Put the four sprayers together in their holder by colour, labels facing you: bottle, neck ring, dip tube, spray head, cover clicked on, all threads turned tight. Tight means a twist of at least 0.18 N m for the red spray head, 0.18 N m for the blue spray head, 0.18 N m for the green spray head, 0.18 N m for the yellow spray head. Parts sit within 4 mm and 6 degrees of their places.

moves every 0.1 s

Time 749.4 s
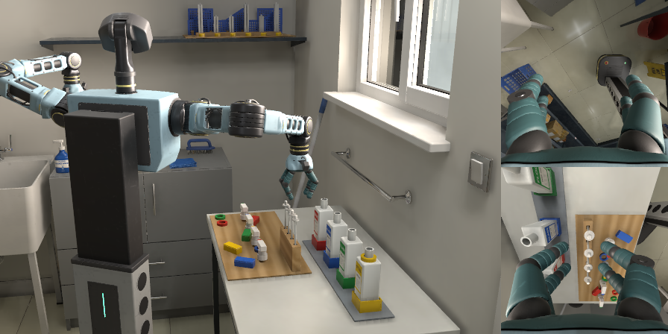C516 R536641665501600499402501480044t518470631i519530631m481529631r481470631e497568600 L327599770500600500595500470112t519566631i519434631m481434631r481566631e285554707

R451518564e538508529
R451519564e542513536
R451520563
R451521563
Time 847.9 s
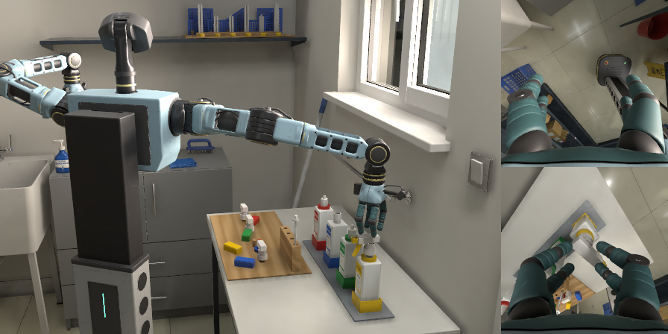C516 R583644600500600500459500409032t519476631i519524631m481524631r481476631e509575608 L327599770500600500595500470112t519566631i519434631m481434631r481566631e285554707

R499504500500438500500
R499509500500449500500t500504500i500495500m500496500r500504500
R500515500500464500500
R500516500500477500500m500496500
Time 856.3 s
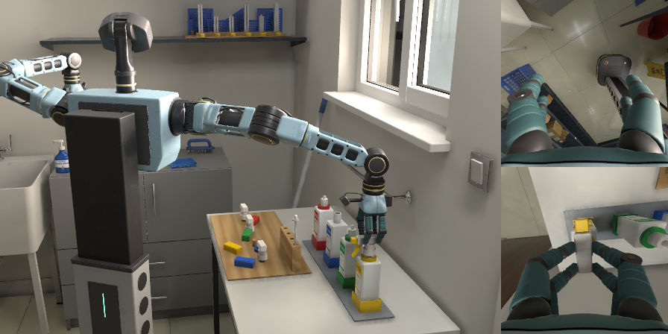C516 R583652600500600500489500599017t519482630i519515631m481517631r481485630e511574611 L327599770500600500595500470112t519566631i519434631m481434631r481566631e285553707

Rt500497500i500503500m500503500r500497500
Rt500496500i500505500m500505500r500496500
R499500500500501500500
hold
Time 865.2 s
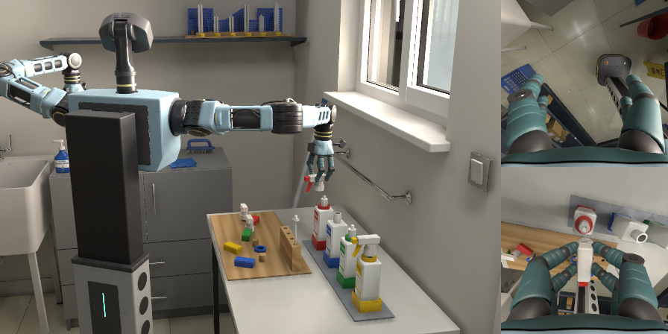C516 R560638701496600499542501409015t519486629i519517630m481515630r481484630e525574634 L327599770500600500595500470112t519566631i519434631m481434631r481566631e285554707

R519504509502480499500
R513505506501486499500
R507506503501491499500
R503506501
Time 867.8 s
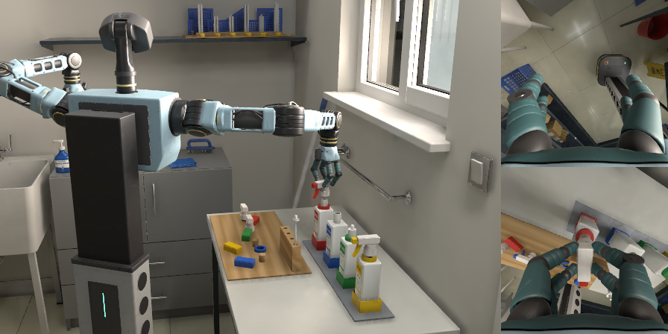C516 R565644703496600500557502418015t519486629i519517630m481515630r481484630e527577639 L327599770500600500595500470112t519566631i519434631m481434631r481566631e285554707

R499506499
R499505499
R499505499
R499505499
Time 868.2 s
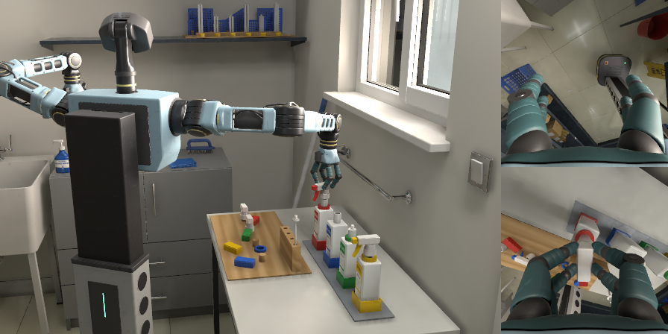C516 R565647703496600500557502418015t519486629i519517630m481515630r481484630e527577639 L327599770500600500595500470112t519566631i519434631m481434631r481566631e285554707

Rt500525487m500459470r500539473
R500501500
hold
hold
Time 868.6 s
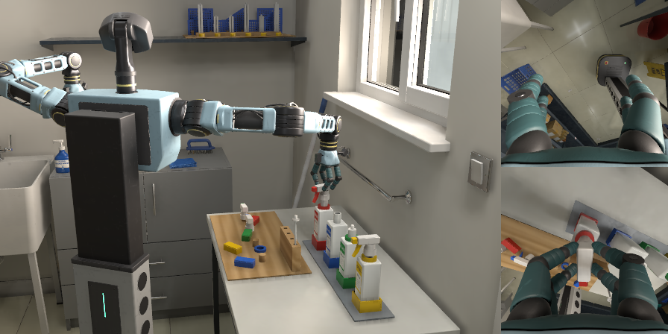C516 R565648703496600500557502418015t519486630i519517630m481515630r481484630e527577639 L327599770500600500595500470112t519566631i519434631m481434631r481566631e285554707

R499499500
R499500500
R499502499
R499504499
R499505499
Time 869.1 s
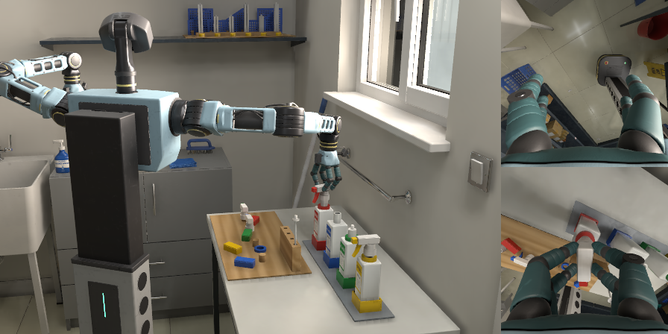C516 R565648703496600500557502418015t519486630i519517630m481515630r481484630e527577640 L327599770500600500595500470112t519566631i519434631m481434631r481566631e285554707

R499505499
R500505499
R500505499
R499505499
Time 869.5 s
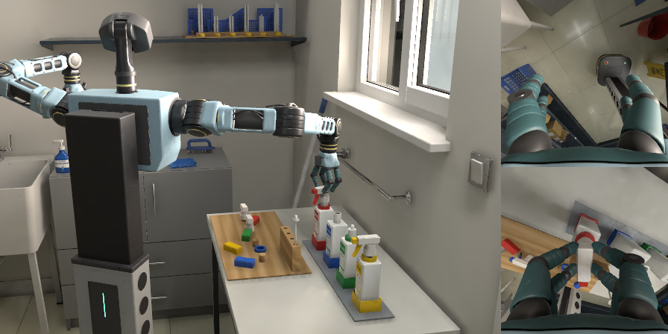C516 R565650703496600500557502418015t519486630i519517630m481515630r481484630e527578640 L327599770500600500595500470112t519566631i519434631m481434631r481566631e285554707

R499499499
hold
hold
hold
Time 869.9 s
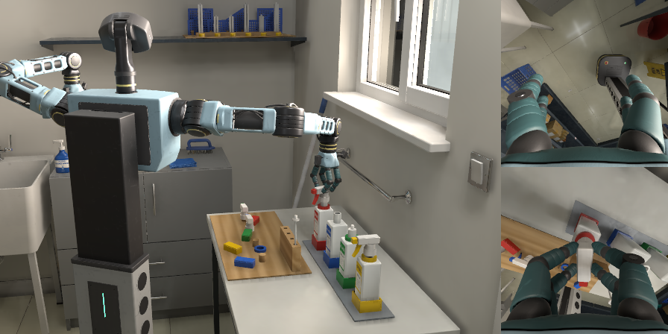C516 R565650704496600500557502418015t519486630i519517630m481515630r481484630e527578640 L327599770500600500595500470112t519566631i519434631m481434631r481566631e285554707

hold
hold
R499500499500512500500
R499500499500527500500
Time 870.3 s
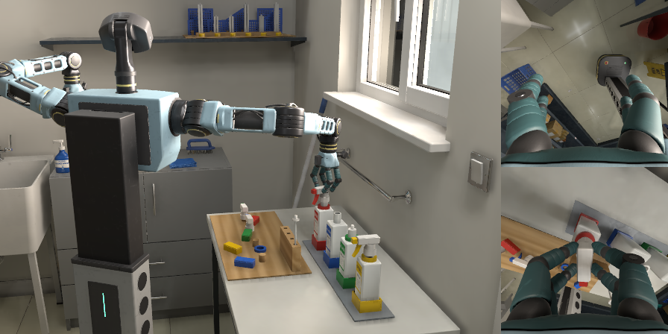C516 R564650703496600500555502416015t519486630i519517630m481515630r481484630e527578640 L327599770500600500595500470112t519566631i519434631m481434631r481566631e285554707

R499500498500546500500
R499500498500561500500
R499500498500570500500
R499500498500573500500
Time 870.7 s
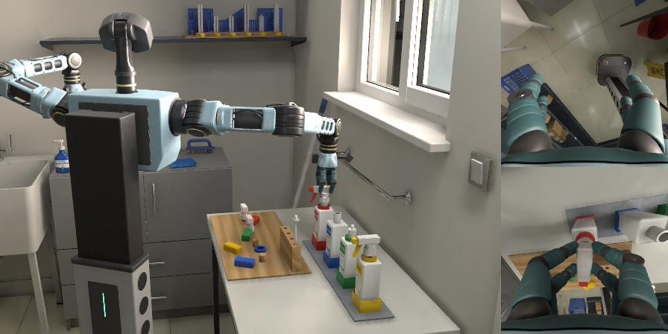C516 R565650703497600502495502400015t519486630i519517630m481515630r481484630e527577639 L327599770500600500595500470112t519566631i519434631m481434631r481566631e285554707

R499500498500574500500
R499500498500575500500
R498500498500575500500
R498500498500575500500
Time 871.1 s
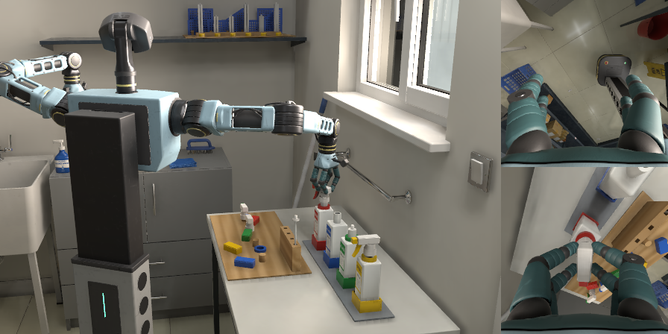C516 R564650703500600504421502439015t519486630i519517630m481515630r481484630e526575637 L327599770500600500595500470112t519566631i519434631m481434631r481566631e285554707

R498500498500574500500t500524488
R498500499500574500500
R498500499500574501500
R498500500500575501500
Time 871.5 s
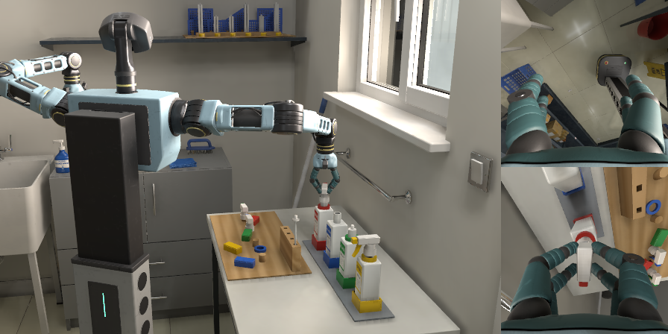C516 R564650703503600503402502521015t519485630i519517630m481515630r481484630e526575637 L327599770500600500595500470112t519566631i519434631m481434631r481566631e285554707

R498500500500575500500
R498500500500573500500
R498500500500563500500
R499500500500549500500t500519492i500467480m500467480r500532482
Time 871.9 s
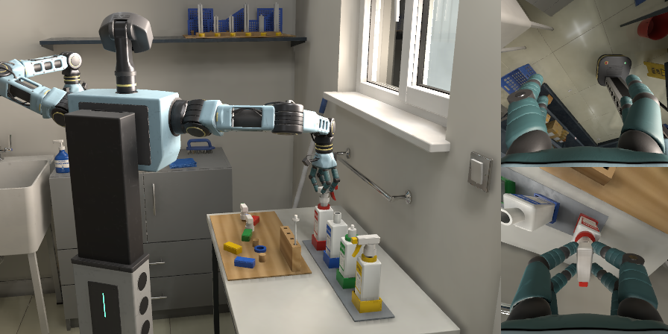C516 R564650703504600500451502587015t519485630i519517630m481515630r481484630e526575638 L327599770500600500595500470112t519566631i519434631m481434631r481566631e285554707

R499500500500530501500t500507497i500488495m500488495r500512495
R499500499500515501500t500499500i500501500m500501500r500499500
Rt500497500i500503500m500503500r500497500
R499500499500502500500t500495500i500505500m500505500r500495500
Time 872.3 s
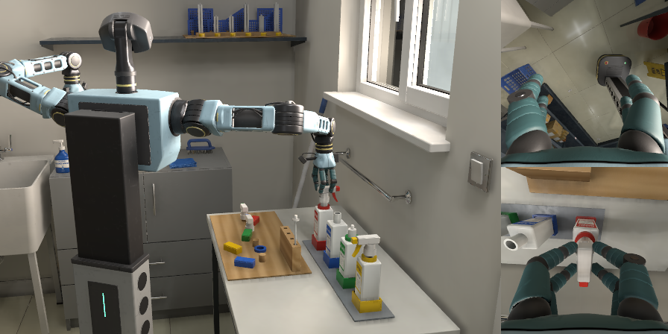C516 R564650703503600499476502597020t519483630i519519630m481517631r481482630e526576638 L327599770500600500595500470112t519566631i519434631m481434631r481566631e285554707

hold
Ri500502500r500498500
Rt500498500i500501500m500503500r500499500
Rt500498501i500501501r500499501
Rt500497501i500502501m500503501r500498501
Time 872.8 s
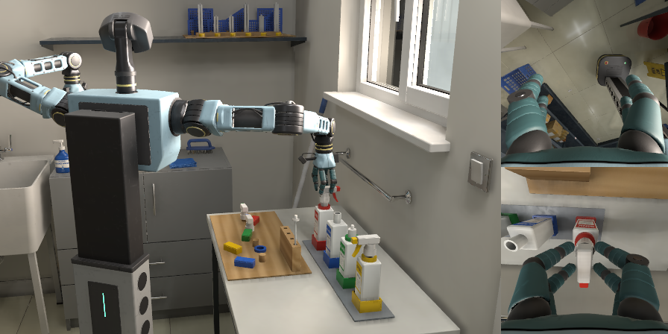C516 R564650703503600499477502597028t519478630i519522630m481522631r481478630e526576638 L327599770500600500595500470112t519566631i519434631m481434631r481566631e285554707

R500494499500497500500
R500487499500493500500
R500482499500483500500m500501500
R499481499499472500500
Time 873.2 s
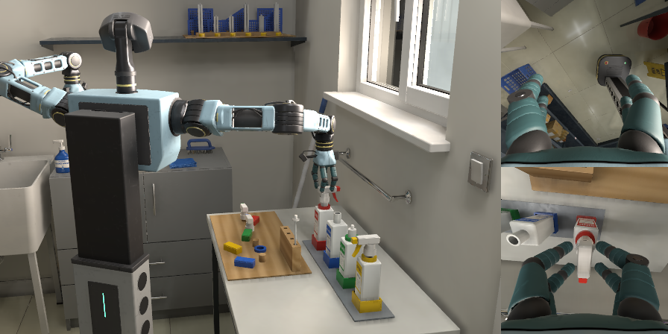C516 R564647703504600499469502595031t519476631i519524631m481524631r481477631e526575638 L327599770500600500595500470112t519566631i519434631m481434631r481566631e285554707

R499486499499457501500
R499492499498444501500
R500497499498435502500
R500499499498431501500
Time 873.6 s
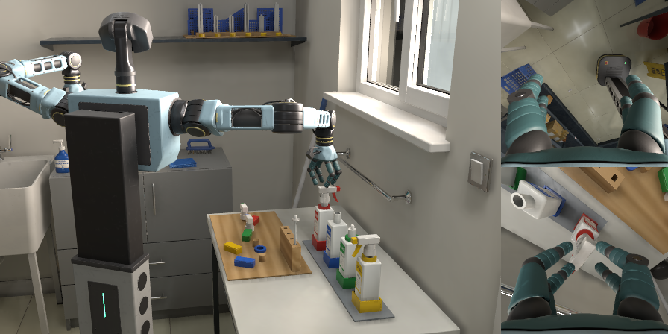C516 R564644703503600499422503562031t519476631i519524631m481524631r481477631e526574637 L327599770500600500595500470112t519566631i519434631m481434631r481566631e285554707

R500499499499430501500
R500499499499429501500
R500499499499429501500
R500499499499429501500
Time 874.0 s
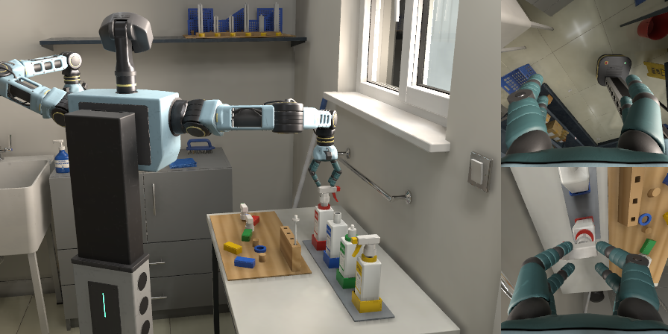C516 R564644703502600499401502485031t519476631i519524631m481524631r481477631e526574637 L327599770500600500595500470112t519566631i519434631m481434631r481566631e285554707

R499499499499430501500
R499499499499430501500
R499499500500430501500
R500499500500430501500
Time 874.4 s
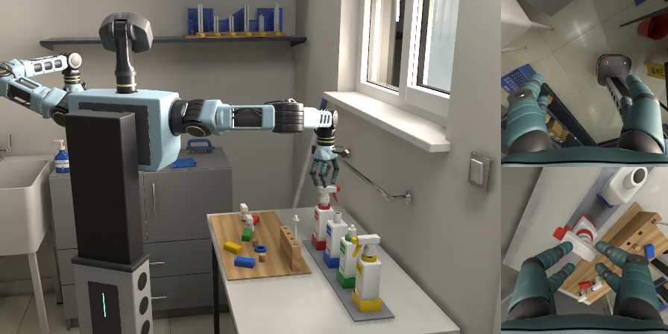C516 R564643703501600499444500417031t519476631i519524631m481524631r481477631e526574638 L327599770500600500595500470112t519566631i519434631m481434631r481566631e285554707

R500502499500436501500
R500507499500446500500t500502500i500497500m500497500r500502500
R500513499500460500500t500505500i500495500m500495500r500505500
R500516499500474500500i500495500m500495500
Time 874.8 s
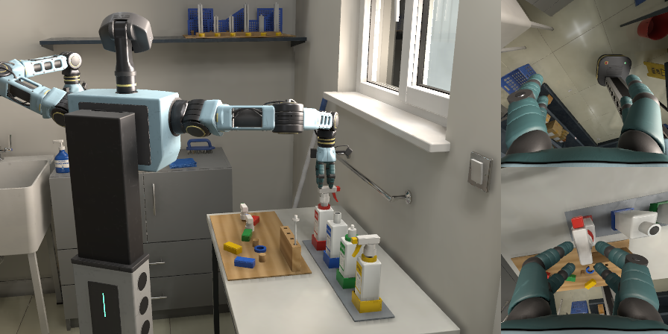C516 R564646703500600500508499400028t519478631i519522631m481522631r481478631e526575638 L327599770500600500595500470112t519566631i519434631m481434631r481566631e285554707

R499514499501485500500t500505500i500495500m500495500r500505500
R499508499501494500500t500501500i500498500m500497500r500502500
R499503499500507500500t500510496i500484494m500484494r500515494
R499502499500521500500t500519492i500471486m500471486r500528487
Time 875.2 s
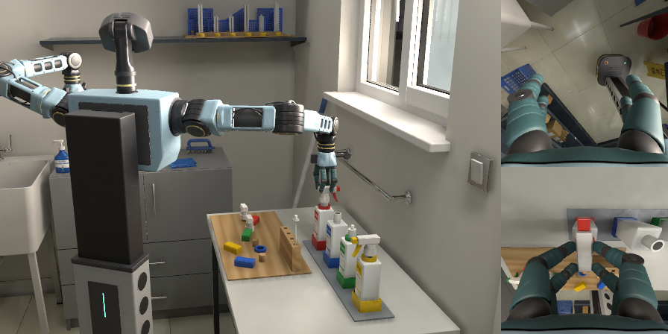C516 R564649703500600500519500402019t519482631i519517631m481518631r481483631e527575639 L327599770500600500595500470112t519566631i519434631m481434631r481566631e285554707

R499502499500538500500t500522490i500468482m500468482r500531483
R499501499500552500500t500519491i500471484m500470484r500529485
R499501499500561500500t500518492i500472485m500472485r500527486
R500501499500565500500t500517493i500473486m500473486r500526487
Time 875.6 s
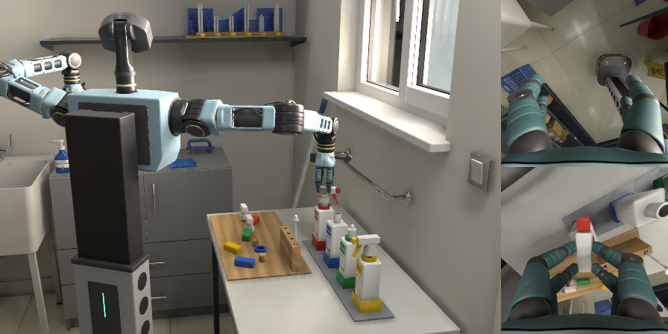C516 R564649703500600500467500406016t519484630i519516630m481516630r481484630e527575639 L327599770500600500595500470112t519566631i519434631m481434631r481566631e285554707

R500501499500566500500i500474486
R500501499500567500500i500474487r500525487
R499501499500567500500m500474487
R499501499500567500500t500516493
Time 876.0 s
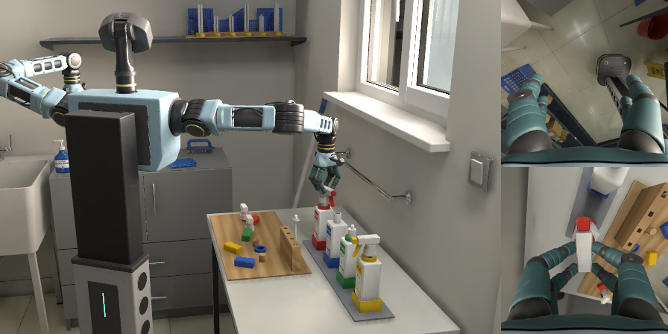C516 R564650703500600500410500455016t519484630i519516630m481516630r481484630e527575639 L327599770500600500595500470112t519566631i519434631m481434631r481566631e285554707

R499501499500566500500r500525488
R500501499500566500500i500475487
R500501499500567500500
R500501499500567501500
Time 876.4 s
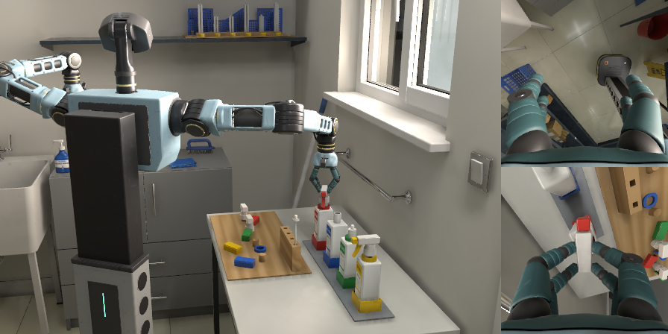C516 R564650703500600500405500530016t519484630i519516630m481516630r481484630e527575639 L327599770500600500595500470112t519566631i519434631m481434631r481566631e285554707

R499501499500567501500
R499501499500566501500
R499501499500560500500e501504499
R499501499500551500500t500515494i500476488m500476488r500523489
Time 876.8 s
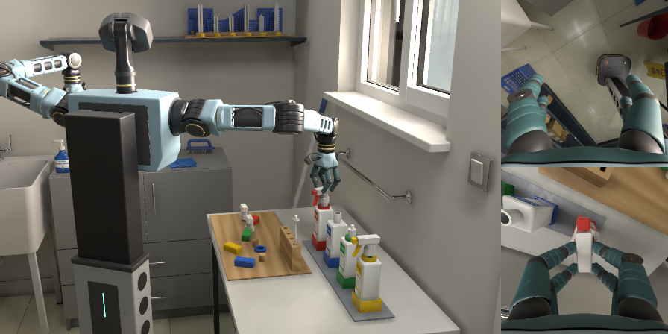C516 R564650703500600500452500588016t519484630i519516630m481516630r481484630e527575639 L327599770500600500595500470112t519566631i519434631m481434631r481566631e285554707

R499501499500535500500t500507498i500489496m500489496r500511496
R499501499500519501500t500499500i500501500m500501500r500499500
R499501499500508501500t500497500i500503500m500503500r500497500
Rt500496500i500504500m500504500r500495500
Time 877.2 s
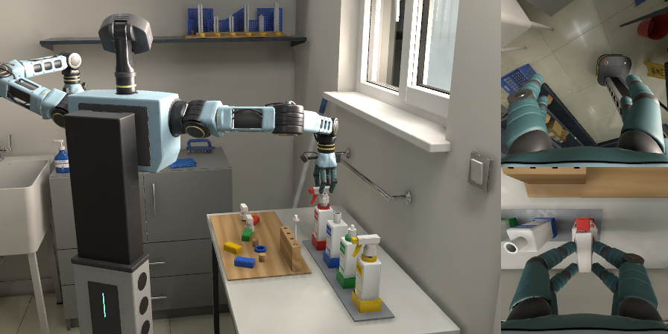C516 R564650703500600500481500598020t519482630i519518631m481519631r481483630e527576639 L327599770500600500595500470112t519566631i519434631m481434631r481566631e285554707

Rt500497500i500504500
hold
Ri500503500m500502500r500498500
Rt500498500m500502500r500498500
R499497499500499500500i500502500m500502500r500498500
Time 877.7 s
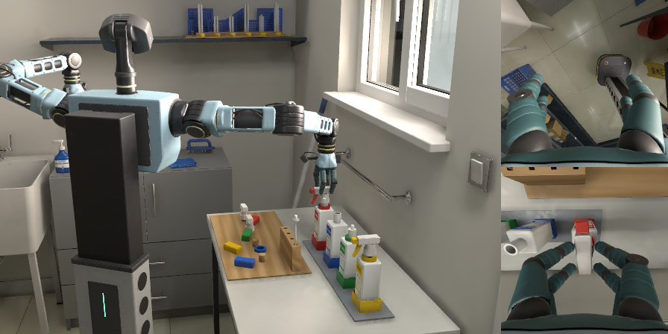C516 R564650703500600500482500598028t519478630i519522631m481522631r481478630e527576639 L327599770500600500595500470112t519566631i519434631m481434631r481566631e285554707

R499491499500495500500t500498501r500498501
R500484499500489500500
R500481499500477500500
R499483499500465500500i500501500m500501500r500499500
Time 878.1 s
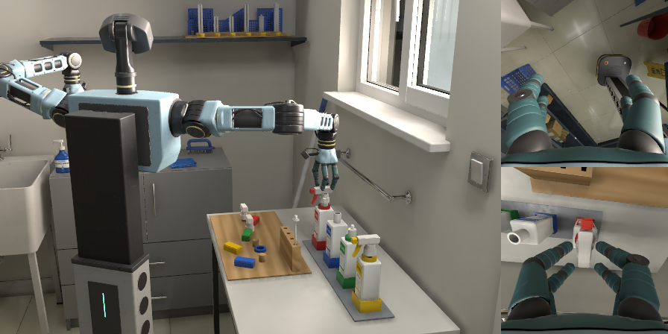C516 R564645703500600500466500594031t519476631i519523631m481523631r481476631e526575638 L327599770500600500595500470112t519566631i519434631m481434631r481566631e285554707

R499489499500449500500
R499495499500438500500
R499498499500431500500
R499499499500428500500
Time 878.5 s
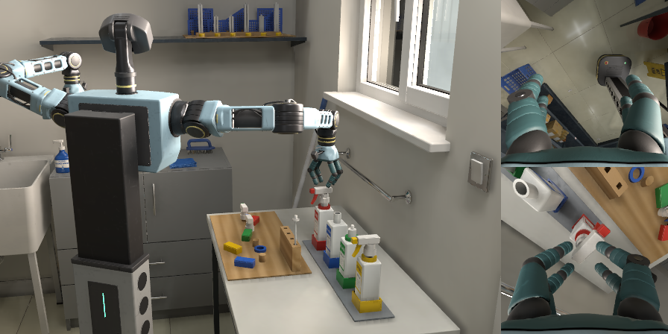C516 R564644703499600500413500549031t519476631i519524631m481524631r481476631e526574638 L327599770500600500595500470112t519566631i519434631m481434631r481566631e285554707

R500499499500428500500
R500500499501427500500
R499500499501428500500
R499500499501427500500
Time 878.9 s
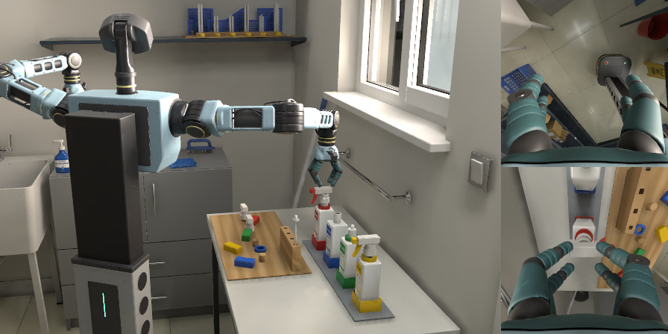C516 R564644703499600500406499467031t519476631i519524631m481524631r481476631e526574638 L327599770500600500595500470112t519566631i519434631m481434631r481566631e285554707

R499499499500428499500
R499499499500428499500
R499499499500428500500
R499501499500430500500
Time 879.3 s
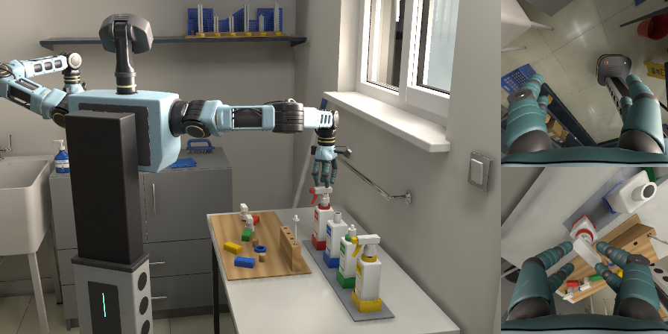C516 R564644703500600500463500407031t519476631i519524631m481524631r481476631e526574638 L327599770500600500595500470112t519566631i519434631m481434631r481566631e285554707

R499505499500439500500
R500510499501452500500t500505500i500496500m500496500r500504500
R500515499500467500500
R500516499500480500500t500505500r500504500
